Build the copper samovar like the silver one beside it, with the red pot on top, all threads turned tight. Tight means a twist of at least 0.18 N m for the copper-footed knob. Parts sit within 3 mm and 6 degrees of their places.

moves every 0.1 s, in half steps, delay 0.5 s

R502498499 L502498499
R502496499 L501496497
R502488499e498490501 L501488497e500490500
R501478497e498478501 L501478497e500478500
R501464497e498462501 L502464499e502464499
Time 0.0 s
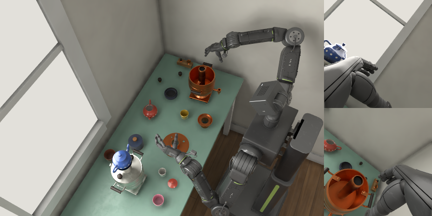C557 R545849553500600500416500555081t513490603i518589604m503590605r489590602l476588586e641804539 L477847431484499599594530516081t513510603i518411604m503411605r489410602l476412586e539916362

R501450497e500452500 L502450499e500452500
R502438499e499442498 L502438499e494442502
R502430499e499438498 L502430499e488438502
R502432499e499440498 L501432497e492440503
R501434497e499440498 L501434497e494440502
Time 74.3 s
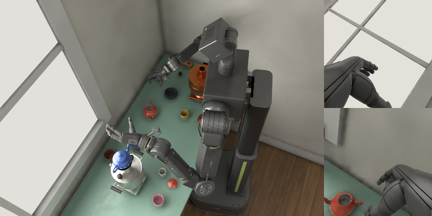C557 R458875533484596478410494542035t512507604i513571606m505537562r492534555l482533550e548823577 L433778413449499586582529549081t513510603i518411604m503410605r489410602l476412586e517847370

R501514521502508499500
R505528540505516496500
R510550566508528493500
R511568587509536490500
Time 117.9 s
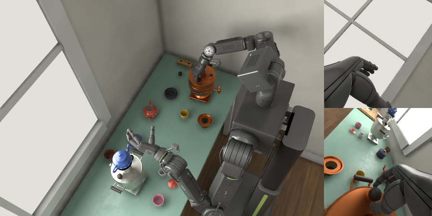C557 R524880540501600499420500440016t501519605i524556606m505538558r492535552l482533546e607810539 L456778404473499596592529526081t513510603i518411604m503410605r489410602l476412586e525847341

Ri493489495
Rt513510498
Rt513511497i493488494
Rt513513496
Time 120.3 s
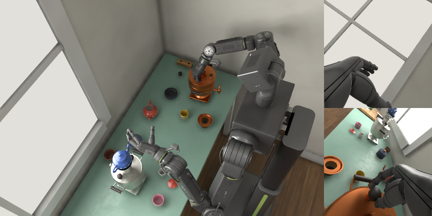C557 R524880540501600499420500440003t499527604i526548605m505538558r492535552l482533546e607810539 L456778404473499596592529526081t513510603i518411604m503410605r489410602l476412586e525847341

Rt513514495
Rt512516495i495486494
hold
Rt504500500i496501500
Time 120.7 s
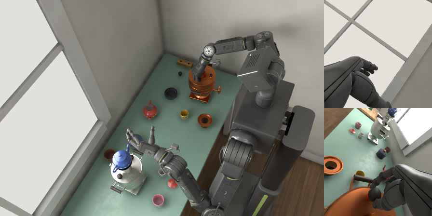C557 R523880540501600499420500440008t503524604i523550606m505538558r492535552l482533546e607810539 L456778403473499596592529526081t513510603i518411604m503410605r489410602l476412586e525847341

Rt501497500i498503500
Rt500495500i499505500
Rt498497499i502503499
Rt492499500i507500500
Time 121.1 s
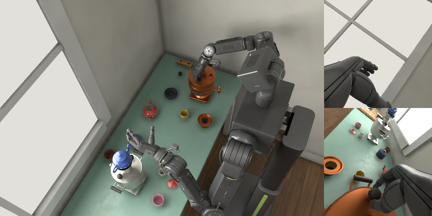C557 R523880540501600499420500440013t511521605i514554606m505538558r492535552l482533546e607810539 L456778403473499596592529526081t513510603i518411604m503410605r489410602l476412586e525847341

Rt487504500i512496500
Rt486507500i513493500
Rt492508500i508492500
Rt502511499i500490498
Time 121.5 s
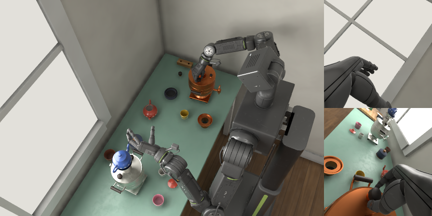C557 R524880540501600499420500440019t511517604i513558605m505538558r492535552l482533546e607810539 L456778403473499596592529526081t513510603i518411604m503410605r489410602l476412586e525847341

Rt510514499i493486496
Rt512515498i491485495
Rt514509499i493488496
hold
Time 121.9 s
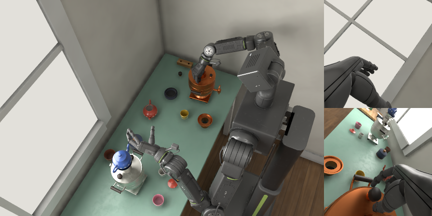C557 R524880540501600499420500440011t497522604i527553606m505538558r492535552l482533546e607810539 L456778404473499596592529526081t513510603i518411604m503410605r489410602l476412586e525847341

Rt513509498i493489495
Rt513511497i493488494
Rt513513496i493488494
Rt513514495i495487494
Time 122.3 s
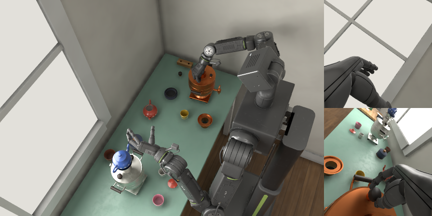C557 R524880540501600499420500440004t500527604i524548606m505538558r492535552l482533546e607810540 L456778403473499596592529526081t513510603i518411604m503410605r489410602l476412586e525847341

Rt512515495i495486494
Rt511516495
hold
Rt502498500i498502500
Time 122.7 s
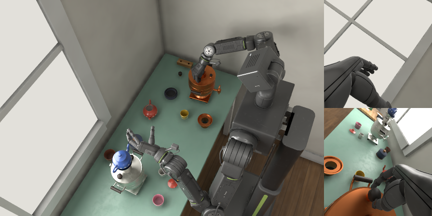C557 R523880540501600499420500440010t504523605i521552606m505538558r492535552l482533546e607810539 L456778403473499596592529526081t513510603i518411604m503410605r489410602l476412586e525847341

Rt500495500i499505500
hold
Rt495498500i505502500
Rt489502500i511498500
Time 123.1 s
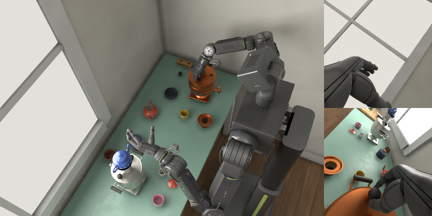C557 R523880540501600499420500440013t512521605i514554606m505538558r492535552l482533546e607810539 L456778403473499596592529526081t513510603i518411604m503410605r489410602l476412586e525847341

Rt485506500i513494500
R501500497t489508499i510492499
Rt497510499i503491499
Rt507513499i495487497
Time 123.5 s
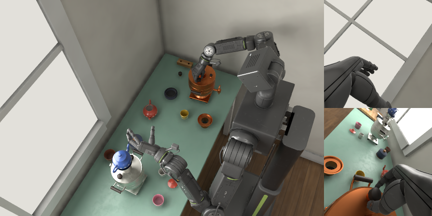C557 R524880540501600499420500440019t511517605i514559606m505538558r492535552l482533546e607810539 L456778403473499596592529526081t513510603i518411604m503410605r489410602l476412586e525847341

Rt512515498i491485495
Rt514510500i493488496
Rt513509499
Rt514509498i494489495
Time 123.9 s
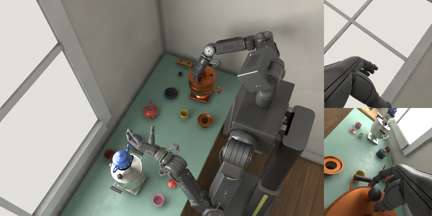C557 R524880540501600499420500440008t497524604i527551605m505538558r492535552l482533546e607810539 L456778404473499596592529526081t513510603i518411604m503410605r489410602l476412586e525847341

Ri493488494
Rt513512496i493488494
Rt513514496i493488494
Rt513515495
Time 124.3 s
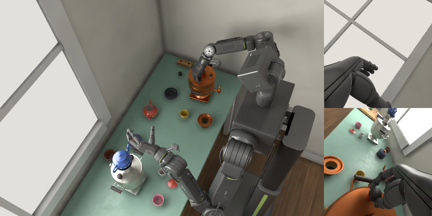C557 R524880540501600499420500440005t501526605i525549605m505538558r492535552l482533546e607810539 L456778403473499596592529526081t513510603i518411604m503410605r489410602l476412586e525847341

R502498499i495486494
Rt510517495
Rt503499500i496501500
Rt501496500i498504500
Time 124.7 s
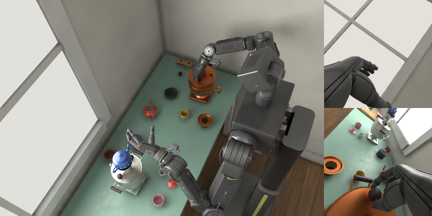C557 R523880540501600499420500440010t504523604i521552605m505538558r492535552l482533546e607810539 L456778403473499596592529526081t513510603i518411604m503410605r489410602l476412586e525847341

Rt500495499i499504500
Rt497497500i503503500
Rt491500500i509500500
Rt487505500i513496500
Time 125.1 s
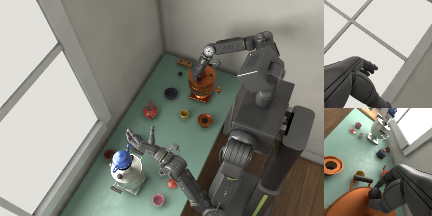C557 R523880540501600499420500440013t512521605i513555605m505538558r492535552l482533546e607810539 L456778403473499596592529526081t513510603i518411604m503410605r489410602l476412586e525847341

Rt487508500i513493500
Rt494509500i506492500
Rt503512499i498489498
Rt511515498i492485495
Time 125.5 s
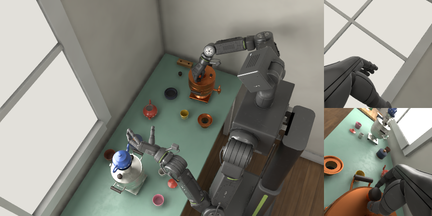C557 R524880540501600499420500440019t509516604i516559606m505538558r492535552l482533546e607810539 L456778404473499596592529526081t513510603i518411604m503410605r489410602l476412586e525847341

Rt512514497i491485494
Rt514509499i493488496
Ri493488495
Rt514510498i494488495
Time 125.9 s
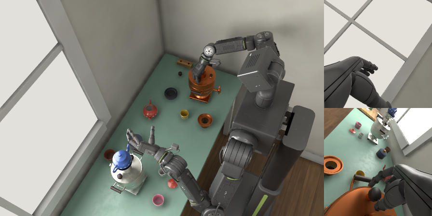C557 R524880540501600499420500440006t498526605i527550605m505538558r492535552l482533546e607810539 L456778403473499596592529526081t513510603i518411604m503410605r489410602l476412586e525847341

Rt513511497i493487494
Rt513513496i494487494
Rt513514495i495486494
Ri496485494
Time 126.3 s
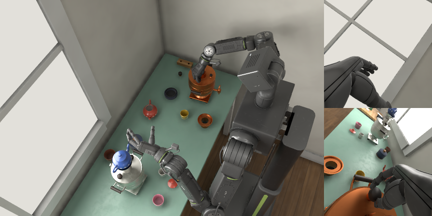C557 R524880540501600499420500440006t501525604i524550606m505538558r492535552l482533546e607810539 L456778403473499596592529526081t513510603i518411604m503410605r489410602l476412586e525847341

Rt510516495
Rt509517495i499484494
Rt502498500i499502500
Rt500495500i500505500
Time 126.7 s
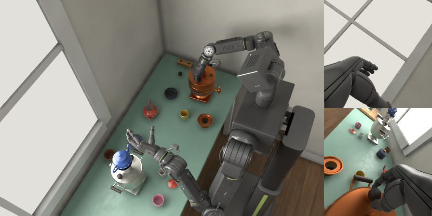C557 R523880540501600499420500440011t507522605i518553606m505538558r492535552l482533546e607810539 L456778403473499596592529526081t513510603i518411604m503410605r489410602l476412586e525847341

Rt498496500i501504500
Rt493498500i506501500
Rt488503500i512497500
Rt486506500i514494500
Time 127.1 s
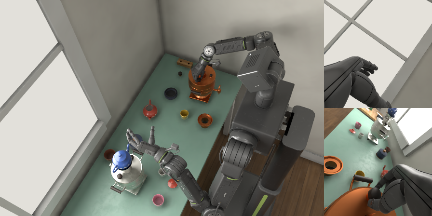C557 R523880540501600499420500440013t513520605i513555606m505538558r492535552l482533546e607810539 L456778403473499596592529526081t513510603i518411604m503410605r489410602l476412586e525847341

Rt490508499i509493499
Rt499510499i501490498
Rt508514499i493486497
Rt512515498i491484495
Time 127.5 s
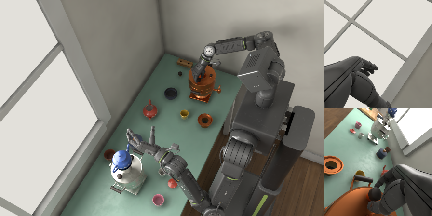C557 R524880540501600499420500440018t506517605i519558606m505538558r492535552l482533546e607810539 L456778403473499596592529526081t513510603i518411604m503410605r489410602l476412586e525847341

Rt514509499i493488496
Ri493489495
Rt514509498
Rt513511497i493488494
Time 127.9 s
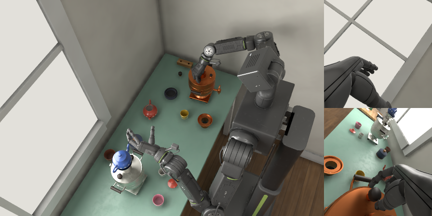C557 R524880540501600499420500440004t499527604i526548605m505538558r492535552l482533546e607810539 L456778404473499596592529526081t513510603i518411604m503410605r489410602l476412586e525847341

Rt513513496i494488494
Rt513514496i494487494
Rt512515495i494486494
Rt512516495
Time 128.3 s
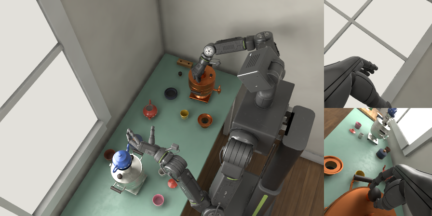C557 R523880540501600499420500440007t502524605i523550606m505538558r492535552l482533546e607810539 L456778403473499596592529526081t513510603i518411604m503410605r489410602l476412586e525847341

hold
Rt502499500i498501500
Rt500496500i499504500
Rt499495500i500505500
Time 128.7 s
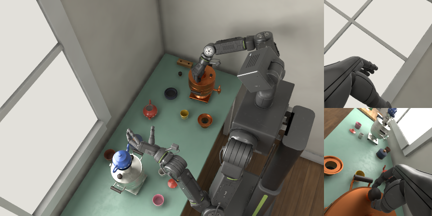C557 R523880540501600499420500440011t507522604i517553606m505538558r492535552l482533546e607810539 L456778403473499596592529526081t513510603i518411604m503410605r489410602l476412586e525847341

Rt495497500i504502500
R501500497t490501500i510499500
Rt486505500i513495500
Rt488508500i512493500
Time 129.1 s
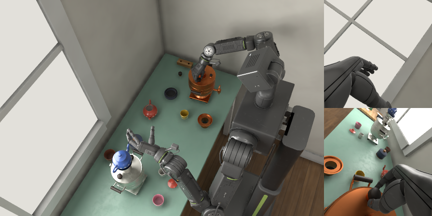C557 R523880540501600499420500440015t512519605i513556606m505538558r492535552l482533546e607810539 L456778403473499596592529526081t513510603i518411604m503410605r489410602l476412586e525847341

Rt496509499i505491499
Rt505513499i496488497
Rt512515498i491484495
Rt514510499i492488496
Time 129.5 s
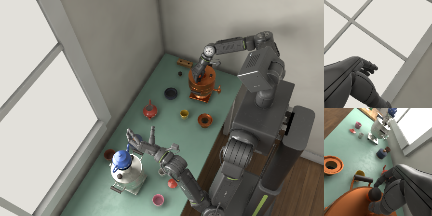C557 R524880540501600499420500440017t503518605i522557606m505538558r492535552l482533546e607810539 L456778404473499596592529526081t513510603i518411604m503410605r489410602l476412586e525847341

hold
Rt514509498
Rt513511497i494488494
Rt513512496i494488494
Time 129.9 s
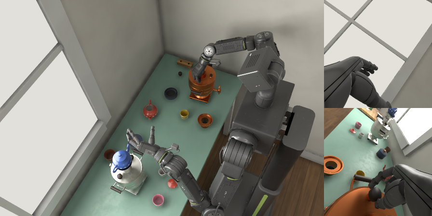C557 R524880540501600499420500440004t499527604i525548605m505538558r492535552l482533546e607810539 L456778404473499596592529526081t513510603i518411604m503410605r489410602l476412586e525847341

Rt513514496i494487494
Rt513515495i495487494
Ri495486494
Rt511517495
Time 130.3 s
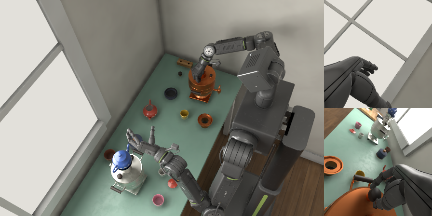C557 R523880540501600499420500440008t502524604i523550606m505538558r492535552l482533546e607810539 L456778403473499596592529526081t513510603i518411604m503410605r489410602l476412586e525847341

Rt504500500i496501500
Rt502497500i499503500
Rt500495499i500505500
Rt498497500i502503500
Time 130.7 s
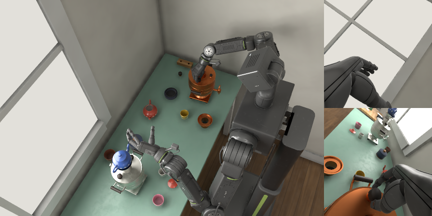C557 R523880540501600499420500440012t508521604i517553606m505538558r492535552l482533546e607810539 L456778403473499596592529526081t513510603i518411604m503410605r489410602l476412586e525847341

Rt492499500i507500500
Rt487504500i512496500
Rt486507500i513493500
Rt492508500i508492500
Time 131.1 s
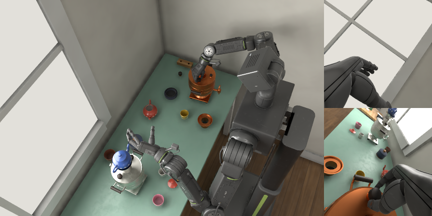C557 R524880540501600499420500440017t512518604i513557606m505538558r492535552l482533546e607810539 L456778403473499596592529526081t513510603i518411604m503410605r489410602l476412586e525847341

Rt502511499i500490498
Rt510515499i493486496
Rt512515497i491485494
Rt514509499i493489496
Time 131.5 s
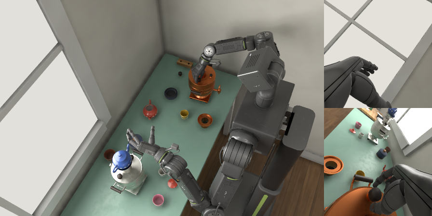C557 R524880540501600499420500440015t500519604i524555606m505538558r492535552l482533546e607810539 L456778404473499596592529526081t513510603i518411604m503410605r489410602l476412586e525847341

L501500497
Rt514510498i494489495
Rt513512497i493488494
Rt513513496
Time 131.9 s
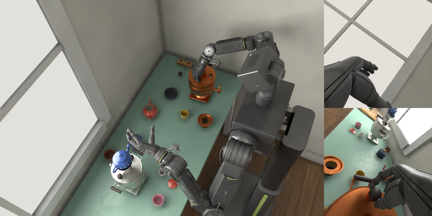C557 R524880540501600499420500440004t499527604i525548605m505538558r492535552l482533546e607810539 L456778404473499596592529526081t513510603i518411604m503410605r489410602l476412586e525847341

Rt513514495i494487494
hold
Rt511516495i497485495
hold
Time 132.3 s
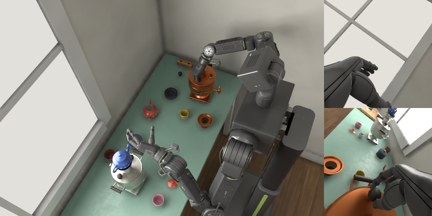C557 R523880540501600499420500440008t503524605i522550605m505538558r492535552l482533546e607810539 L456778404473499596592529526081t513510603i518411604m503410605r489410602l476412586e525847341

Rt503499500i497502500
Rt501496500i499505500
Rt499496500
Rt494497500i505502500
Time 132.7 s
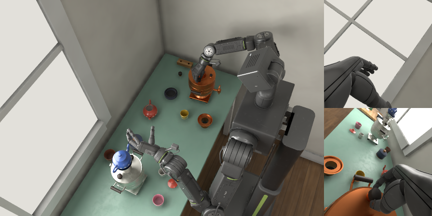C557 R523880540501600499420500440012t509521604i516554606m505538558r492535552l482533546e607810539 L456778404473499596592529526081t513510603i518411604m503410605r489410602l476412586e525847341

Rt489501500i511498500
Rt486506500i514494500
Rt489508499i510492499
Rt497510500i502491499
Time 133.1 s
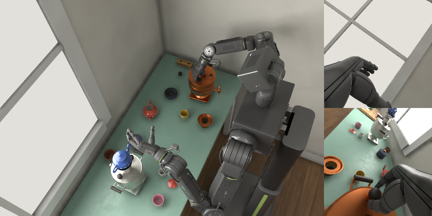C557 R524880540501600499420500440017t512518604i513558606m505538558r492535552l482533546e607810539 L456778403473499596592529526081t513510603i518411604m503410605r489410602l476412586e525847341

Rt507513499i495487497
Rt512515498i491485495
Rt514510499i493488496
hold
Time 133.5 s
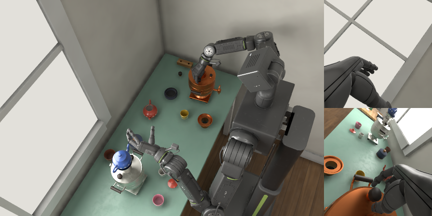C557 R524880540501600499420500440012t498521605i527554606m505538558r492535552l482533546e607810539 L456778404473499596592529526081t513510603i518411604m503410605r489410602l476412586e525847341

Rt514510498i494489495
Ri493488494
Rt514512497
Rt513514496i494487494
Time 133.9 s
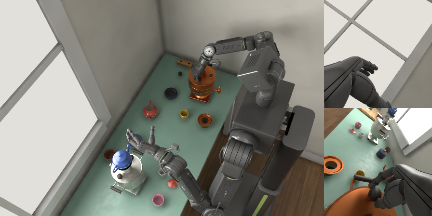C557 R524880540501600499420500440004t499527604i524549605m505538558r492535552l482533546e607810539 L456778404473499596592529526081t513510603i518411604m503410605r489410602l476412586e525847341

Rt513515495i495486494
hold
Rt511517494
Rt504499500i497501500
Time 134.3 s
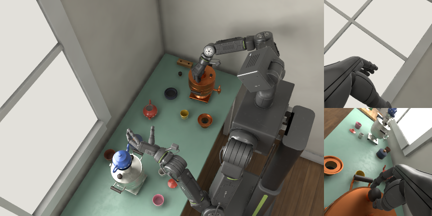C557 R523880540501600499420500440009t503523605i521551606m505538558r492535552l482533546e607810539 L456778404473499596592529526081t513510603i518411604m503410605r489410602l476412586e525847341

Rt502497500i497504500
Rt501496500i498505500
Rt497497499i502503499
Rt491500500i508500500
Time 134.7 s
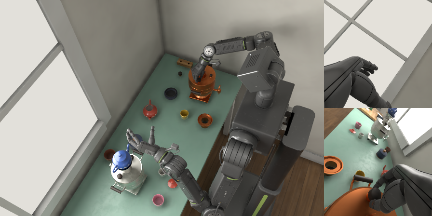C557 R523880540501600499420500440012t510521605i515554606m505538558r492535552l482533546e607810539 L456778404473499596592529526081t513510603i518411604m503410605r489410602l476412586e525847341

Rt487504500i513496500
Rt487507500i513493500
Rt494509500i507492500
Rt503512500i498489498
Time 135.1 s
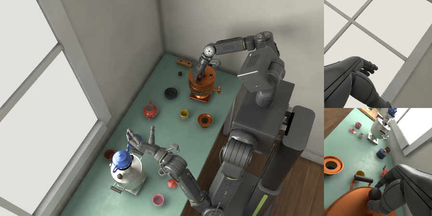C557 R524880540501600499420500440018t511517604i513558606m505538558r492535552l482533546e607810539 L456778403473499596592529526081t513510603i518411604m503410605r489410602l476412586e525847341

Rt511515498i492485495
R502500499t512515497i491485494
Rt514509499i493489496
hold
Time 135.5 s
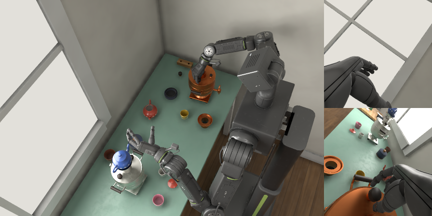C557 R524880540501600499420500440010t497523604i528553606m505538558r492535552l482533546e607810539 L456778404473499596592529526081t513510603i518411604m503410605r489410602l476412586e525847341

Rt514509498i494488495
Rt513511497i493488494
Rt513513496
Rt513514495i494487494
